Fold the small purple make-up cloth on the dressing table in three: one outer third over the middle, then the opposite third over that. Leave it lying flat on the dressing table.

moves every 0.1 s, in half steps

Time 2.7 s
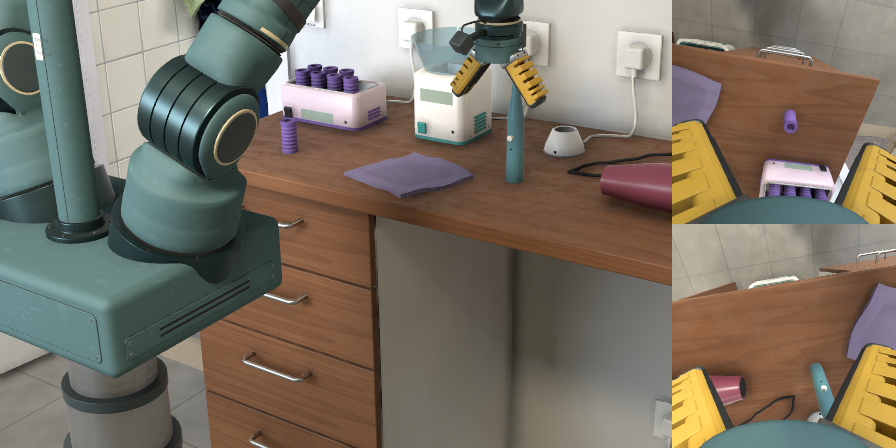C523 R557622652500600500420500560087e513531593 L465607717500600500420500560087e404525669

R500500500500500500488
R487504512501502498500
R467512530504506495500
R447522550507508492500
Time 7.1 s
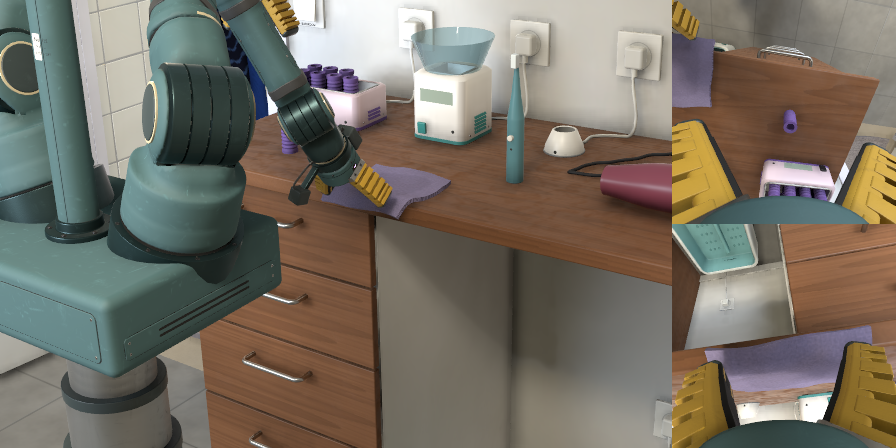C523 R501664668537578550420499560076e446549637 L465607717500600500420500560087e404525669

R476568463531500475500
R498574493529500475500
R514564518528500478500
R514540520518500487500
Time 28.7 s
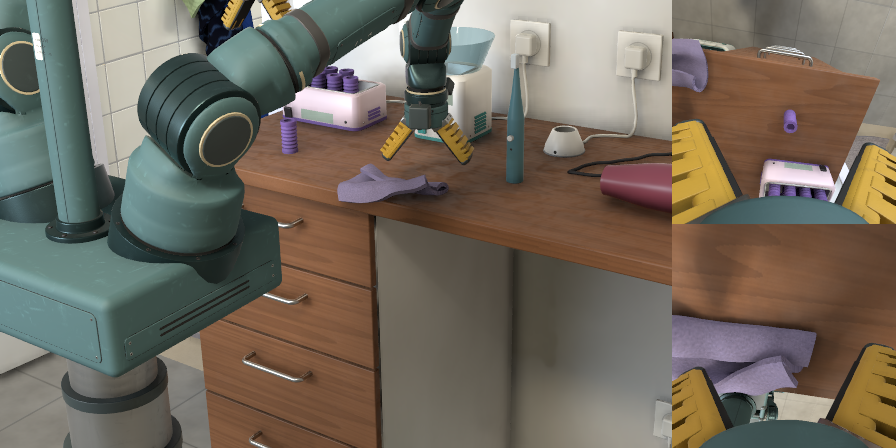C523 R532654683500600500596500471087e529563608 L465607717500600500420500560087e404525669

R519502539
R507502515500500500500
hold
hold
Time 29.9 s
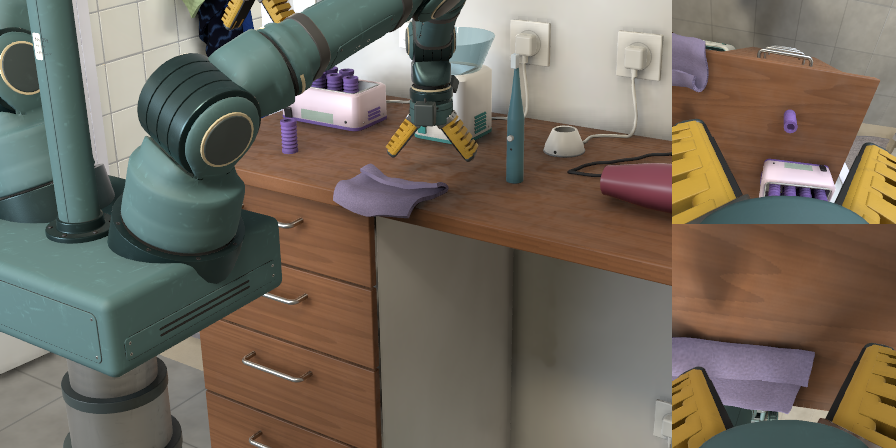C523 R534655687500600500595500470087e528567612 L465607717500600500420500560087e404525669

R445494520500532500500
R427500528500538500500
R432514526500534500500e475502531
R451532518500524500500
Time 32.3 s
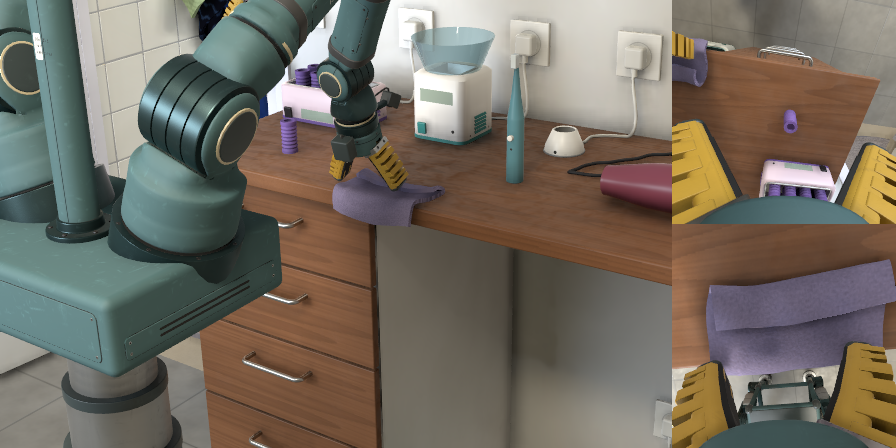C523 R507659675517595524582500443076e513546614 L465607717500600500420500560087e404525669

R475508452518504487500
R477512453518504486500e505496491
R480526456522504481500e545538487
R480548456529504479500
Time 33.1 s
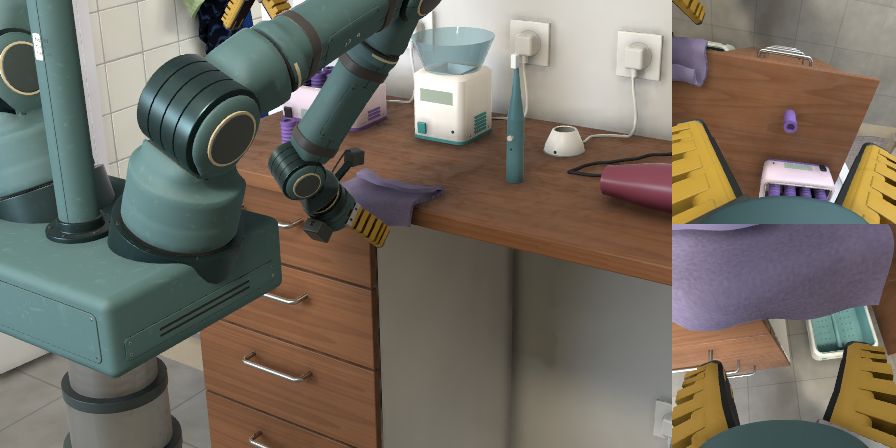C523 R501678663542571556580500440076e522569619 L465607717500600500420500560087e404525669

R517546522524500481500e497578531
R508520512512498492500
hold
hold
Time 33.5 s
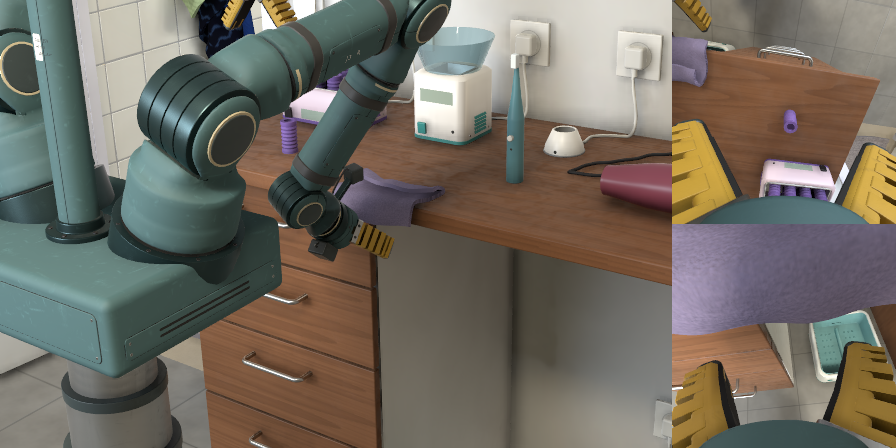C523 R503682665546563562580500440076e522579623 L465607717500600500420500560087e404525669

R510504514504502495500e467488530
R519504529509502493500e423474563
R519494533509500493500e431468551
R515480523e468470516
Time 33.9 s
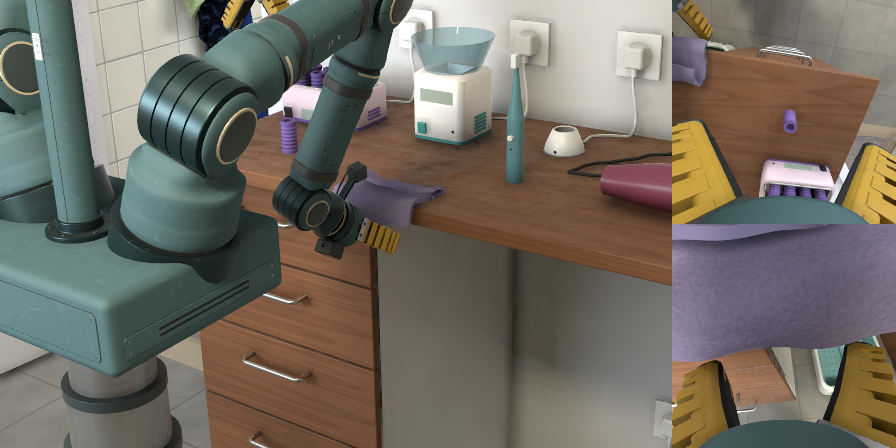C523 R506682670549559565580500440076e511575631 L465607718500600500420500560087e404525669

R510460508
R503440503
R499434502
R501440503497500501500
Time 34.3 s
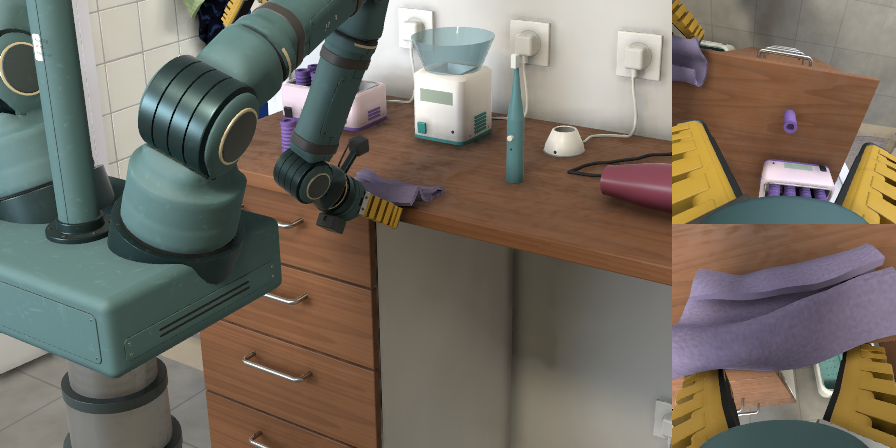C523 R507670671549559565580500440076e510564628 L465607718500600500420500560087e404525669

R508450507494500504500
R511460515488500508500
R517472523485504511500
R521476529484508513500
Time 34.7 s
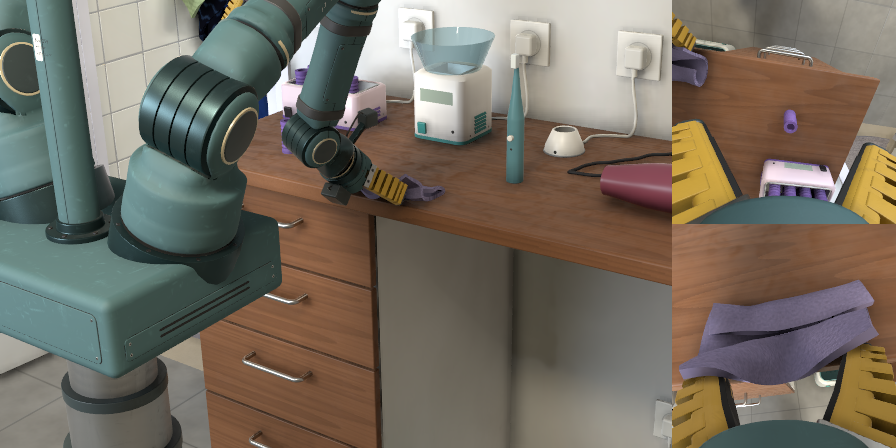C523 R509663674546567559579500439076e508553623 L465607717500600500420500560087e404525669

R523482528484506513500
R523486528482502514500
R522490528481500516500
R520494527482500514500
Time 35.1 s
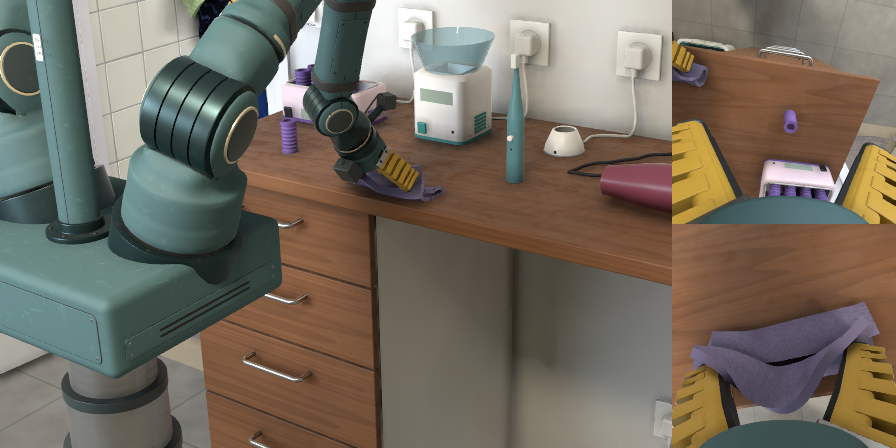C523 R514660680539578548578500437076e505547621 L465607717500600500420500560087e404525669

R513496518488500508500
hold
R502500501499500502500
hold
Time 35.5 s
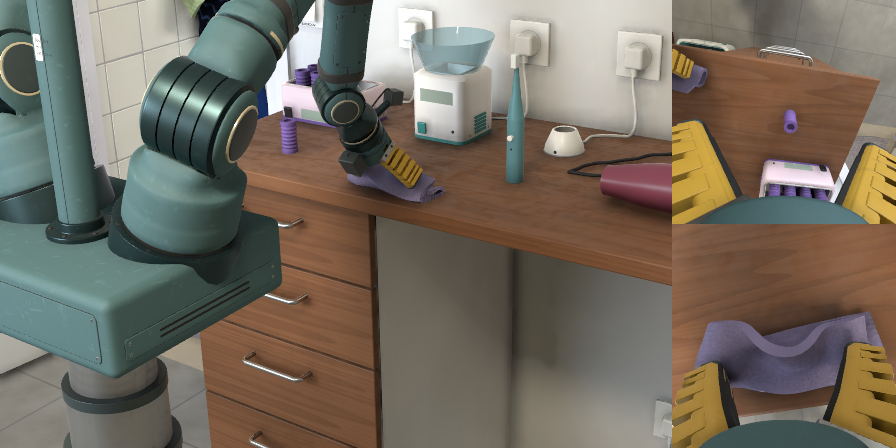C523 R515660682537581546578500437076e503545621 L465607717500600500420500560087e404525669

hold
hold
hold
R502502501494496504500
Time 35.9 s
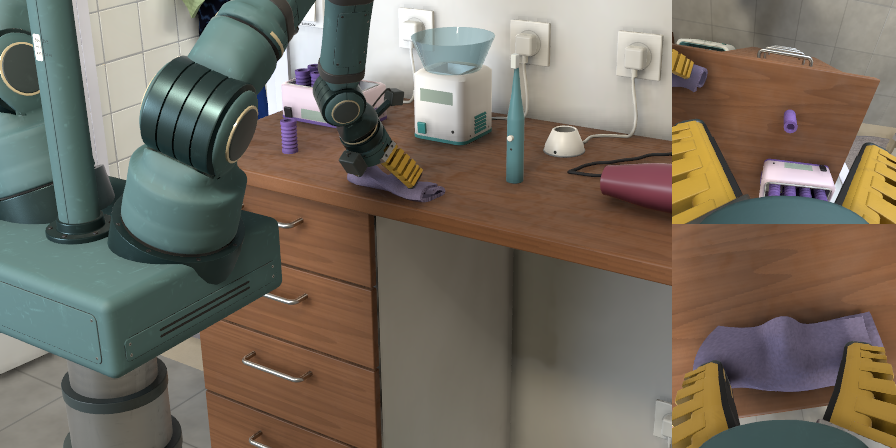C523 R515660682537581546578500437076e503545621 L465607717500600500420500560087e404525669

R503502503488494508500
R504500506485492511500
R502502505484492513500
R503504503485494511500
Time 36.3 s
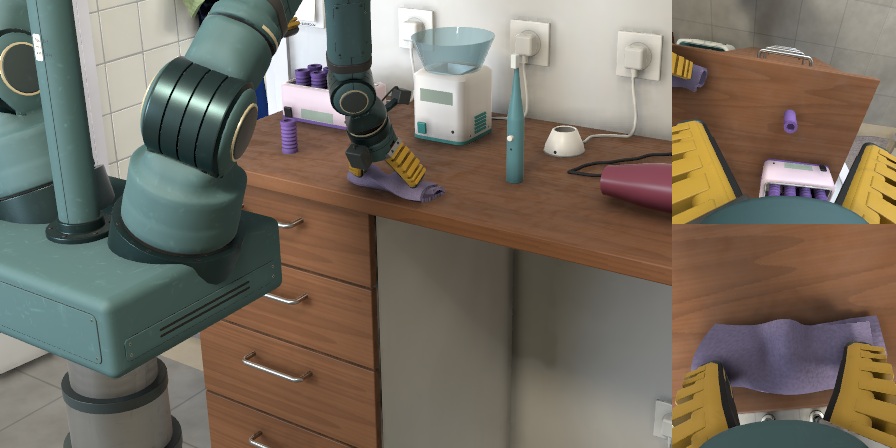C523 R516660683527588538581500442076e497543623 L465607717500600500420500560087e404525669

R501510503485494511500
R499508504486494510500e367514567
R500502506488496508500e367526563
R502500507485498511500
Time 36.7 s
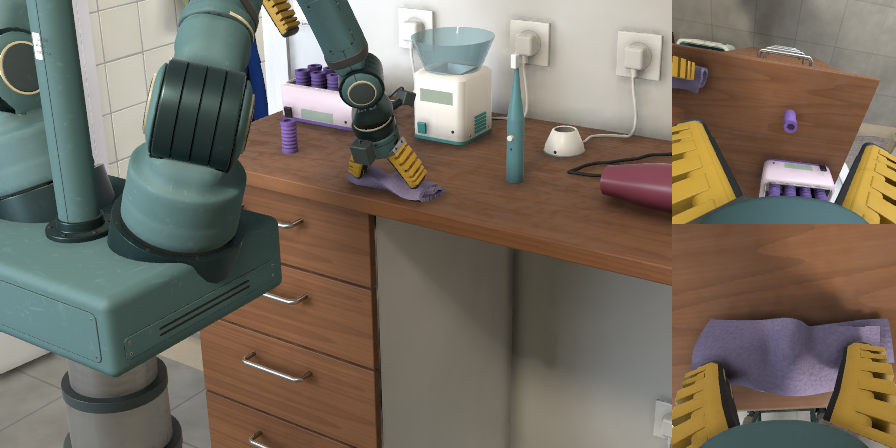C523 R516661684519593531583501445076e475545634 L465607718500600500420500560087e404525669

R504510501477498517500
R507512505475500516500
R516508515484500509500
R522502526
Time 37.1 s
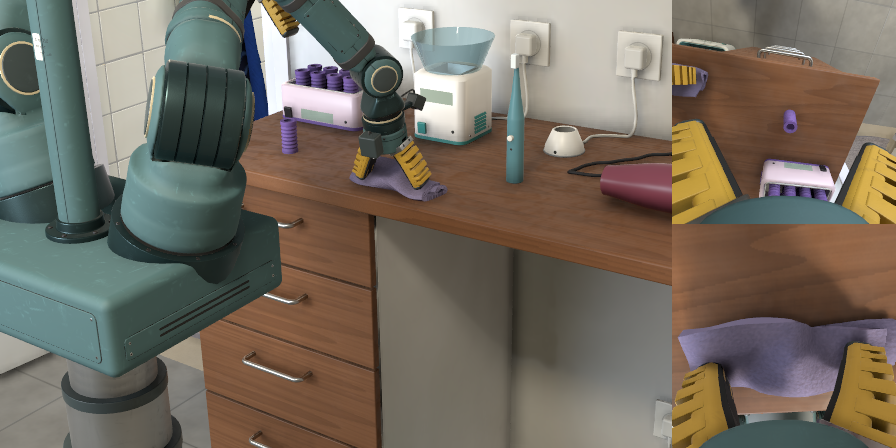C523 R518663686511598518584500445076e462556642 L465607718500600500420500560087e404525669

R527500532
R521498529497502503511
R509488516486504508500
R492482503480506514500
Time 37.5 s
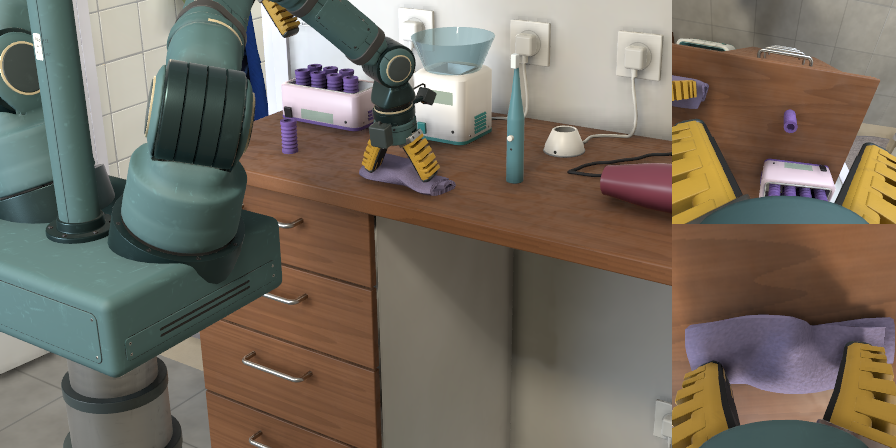C523 R521661691508599511583500444076e463562644 L465607718500600500420500560087e404525669

R475486493477512517500
R474504490482514514500
R482524495488508508500
R496534499497502503500
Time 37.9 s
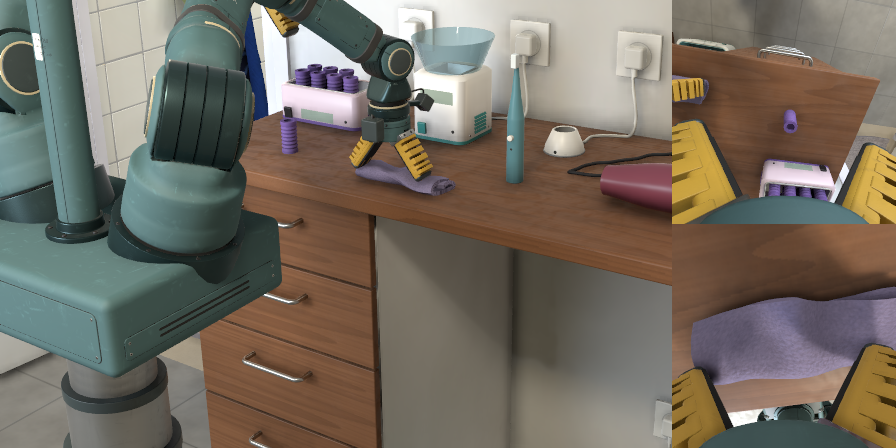C523 R517663690500600500579500438087e462566646 L465607717500600500420500560087e404525669

R500530500
R500514500
R500506500
R500506500
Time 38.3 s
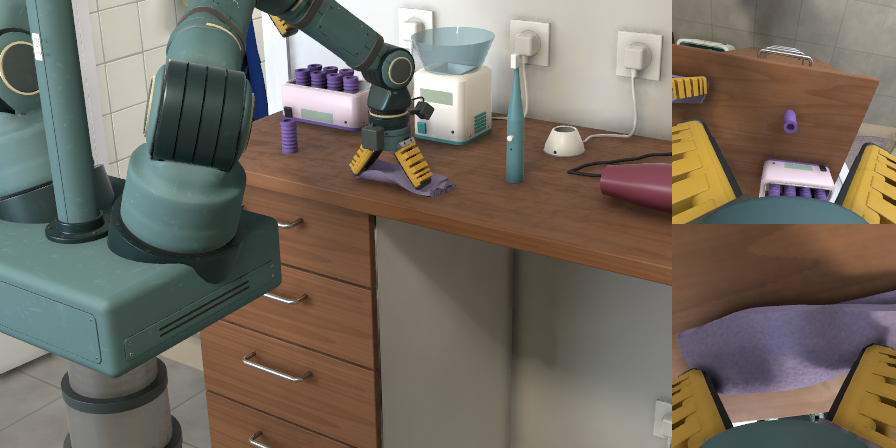C523 R517665689500600500579500438087e463568647 L465607717500600500420500560087e404525669

hold
hold
R500484500
R501462498
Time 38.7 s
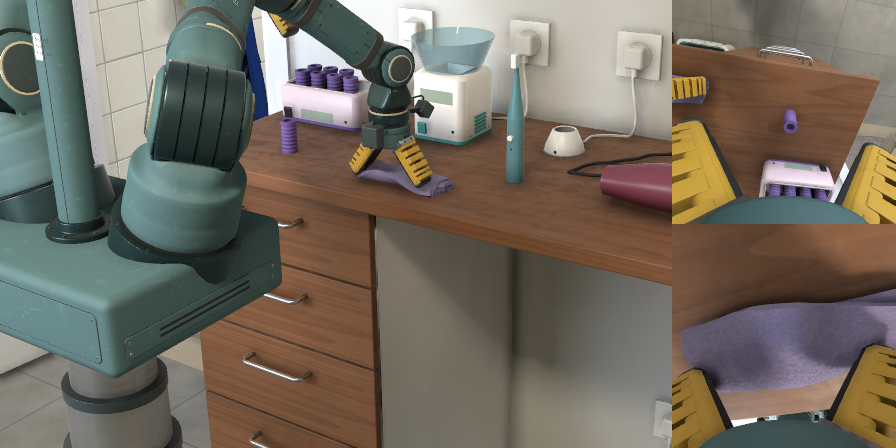C523 R517664689500600500579500438087e462568646 L465607718500600500420500560087e404525669

R497432490
R493412478
R487404461
R483410442
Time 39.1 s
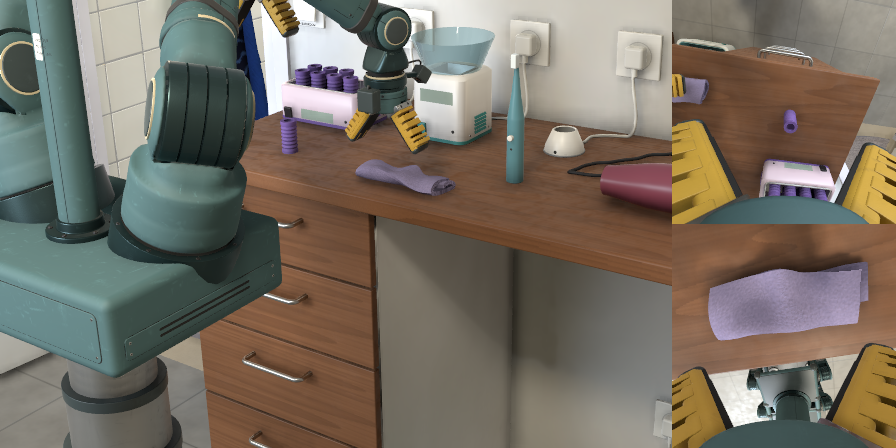C523 R516649685500600500579500438087e458555642 L465607717500600500420500560087e404525669

R479424426
R476438418
R477456421
R480470435
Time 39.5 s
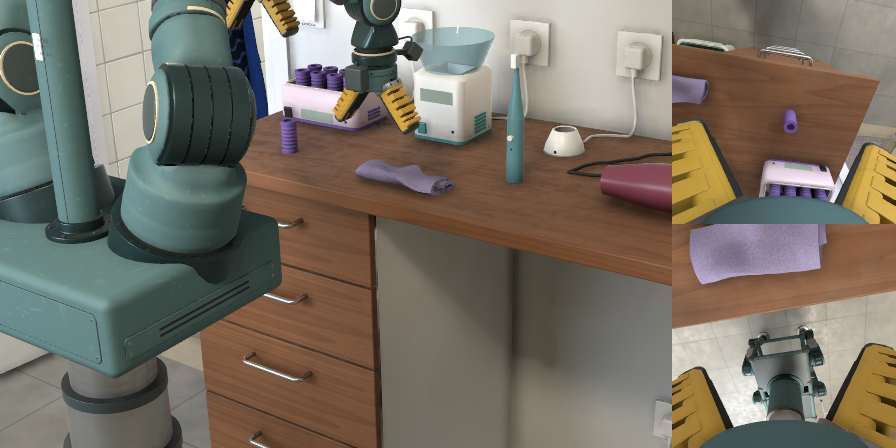C523 R511635669500600501579500438087e452539631 L465607717500600500420500560087e404525669

R489486462
hold
R501502498
hold
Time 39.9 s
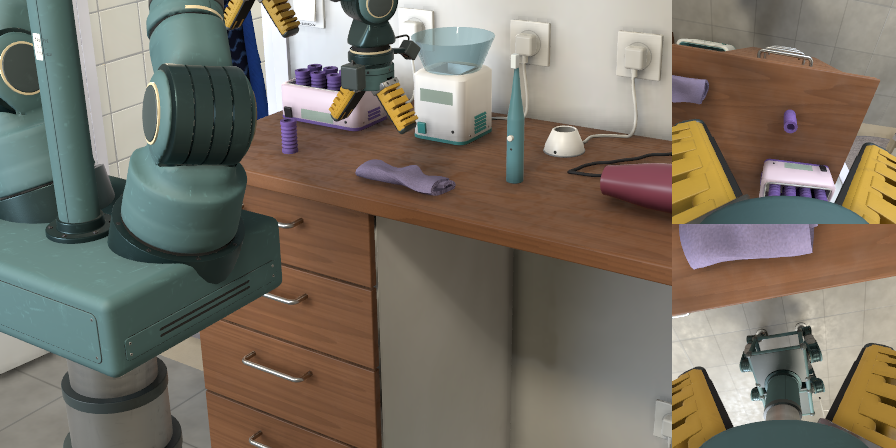C523 R510633664500600500579500438087e450536629 L465607717500600500420500560087e404525669

hold
hold
R500500500
hold
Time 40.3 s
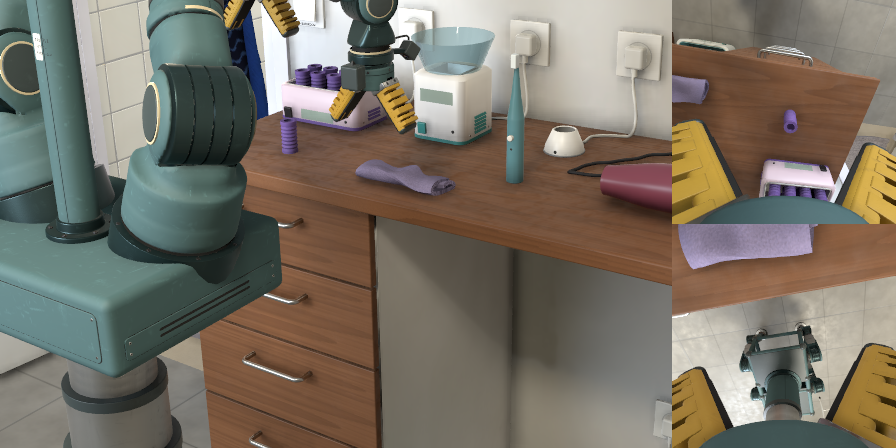C523 R510633664500600500579500438087e450536629 L465607717500600500420500560087e404525669

hold
hold
hold
hold
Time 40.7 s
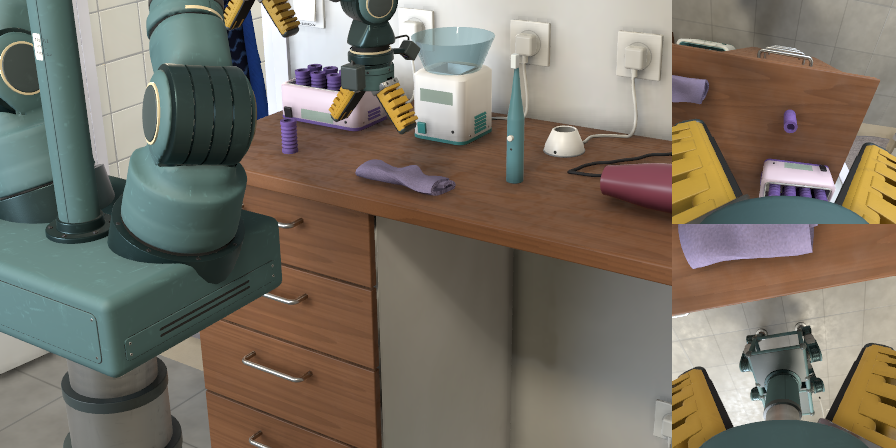C523 R510633664500600500579500438087e450536629 L465607717500600500420500560087e404525669

hold
hold
hold
hold
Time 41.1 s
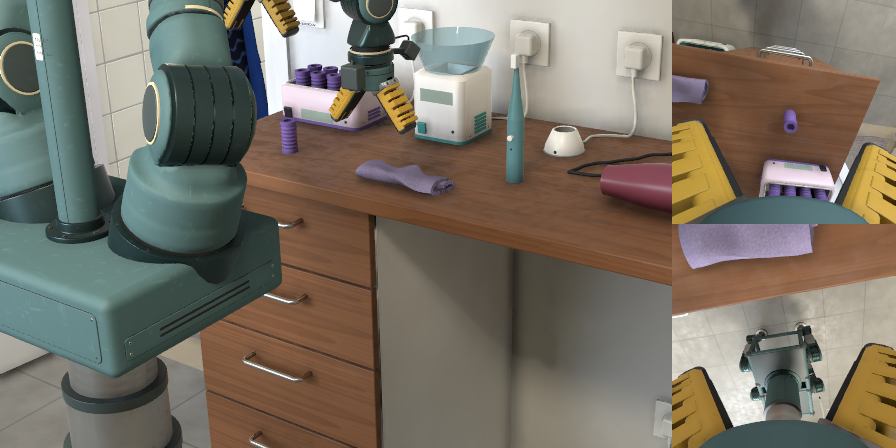C523 R510633664500600500579500438087e450536629 L465607717500600500420500560087e404525669

done
